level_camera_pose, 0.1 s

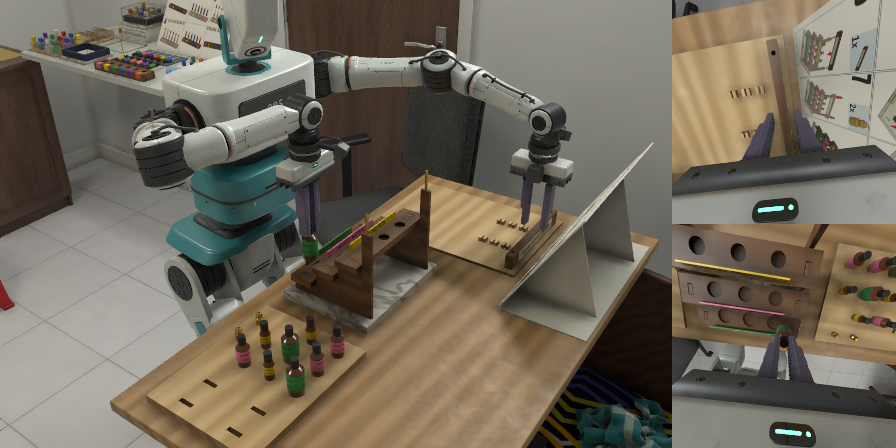R -80 752 1272, -1 100 0, -60 -1 -80, 15. L 444 850 1440, 0 100 1, 79 0 -61, 36. Base. Camera 922, -2 51 86, 100 3 0
R480688568499600500440499420015 L611712610500600501579500439036 B500500500

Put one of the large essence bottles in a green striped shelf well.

R488686578500600500440500420000
